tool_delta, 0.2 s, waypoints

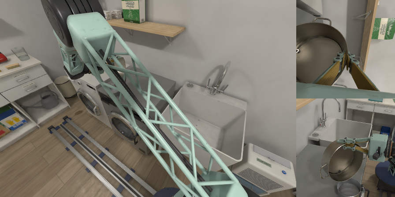R -239 414 891, 63 12 77, 15 -99 4, 4. Base. Camera 742, 0 69 72, 100 0 0

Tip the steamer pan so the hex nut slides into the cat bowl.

R520491471484501490496 B500500500
